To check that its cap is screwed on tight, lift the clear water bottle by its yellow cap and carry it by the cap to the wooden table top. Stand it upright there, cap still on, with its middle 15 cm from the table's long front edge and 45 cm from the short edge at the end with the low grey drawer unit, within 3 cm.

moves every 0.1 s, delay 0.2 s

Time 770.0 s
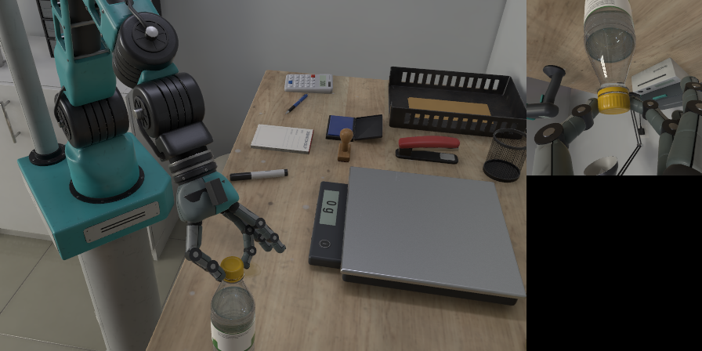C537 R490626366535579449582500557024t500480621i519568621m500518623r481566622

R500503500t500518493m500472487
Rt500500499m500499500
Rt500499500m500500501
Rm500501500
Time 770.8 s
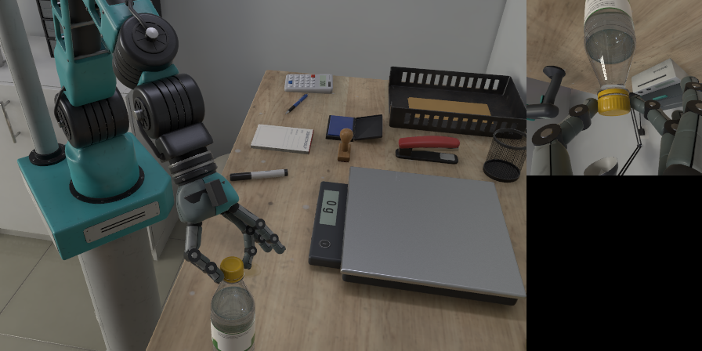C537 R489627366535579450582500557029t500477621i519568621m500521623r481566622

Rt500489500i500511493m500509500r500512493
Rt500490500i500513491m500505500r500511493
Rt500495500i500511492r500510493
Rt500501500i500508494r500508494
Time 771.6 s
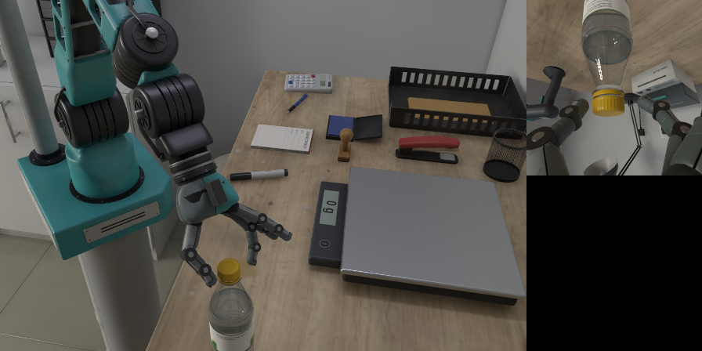C537 R489626367535579450582500557052t500465621i519585609m500532623r481585610

R491476512
R489471515
R489470516t500497500
R490472514
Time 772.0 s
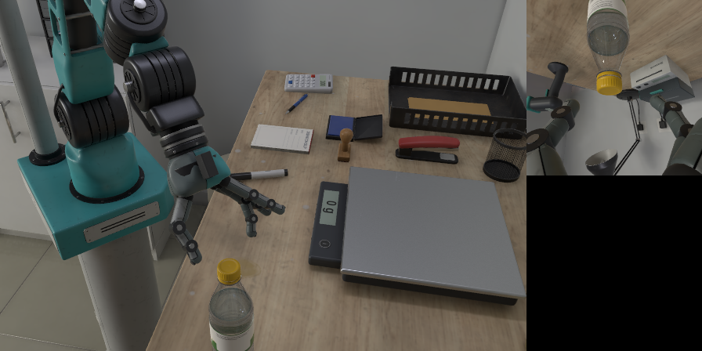C537 R486616372535579450582500557073t500456622i519586609m500543623r481586609

R492479511
R494485508
R497491504
hold
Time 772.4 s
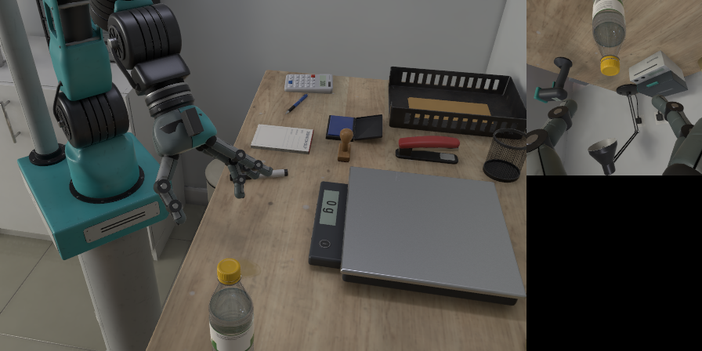C537 R482606377535579450582500557074t500455622i519586609m500544623r481586609

hold
hold
hold
hold
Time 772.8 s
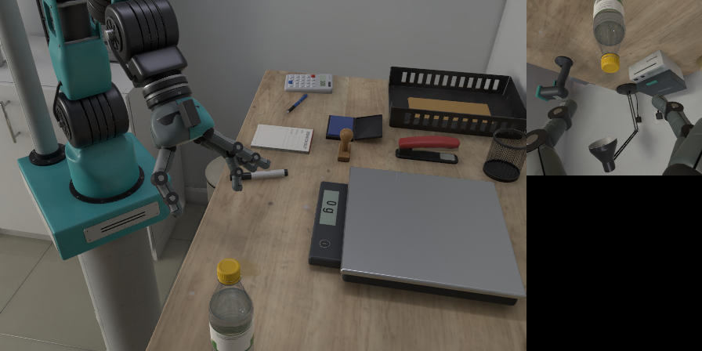C537 R482605377535579450582500557075t500455622i519586609m500544623r481586609

hold
hold
hold
hold
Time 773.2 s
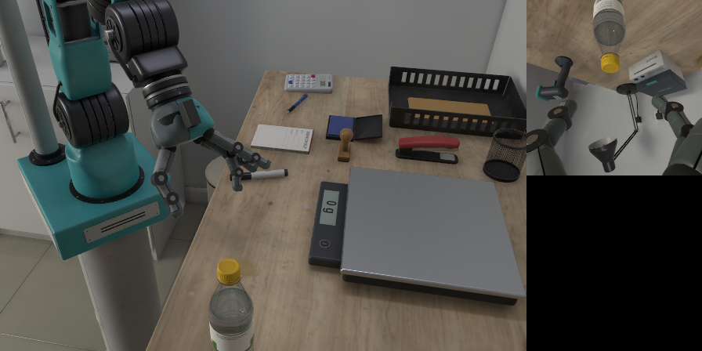C537 R482605377535579450582500557075t500455622i519586609m500544623r481586609

hold
hold
hold
hold
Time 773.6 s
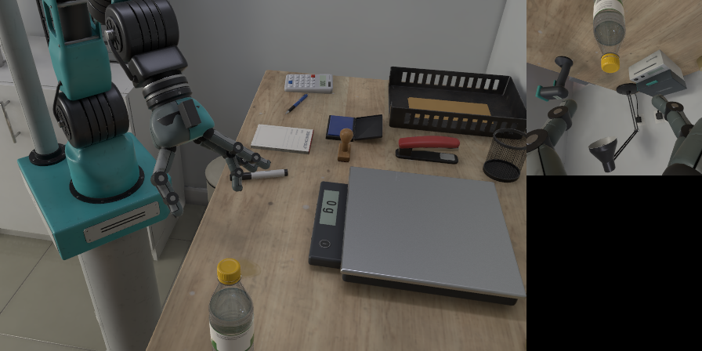C537 R482605377535579450582500557075t500455622i519586609m500544623r481586609

done
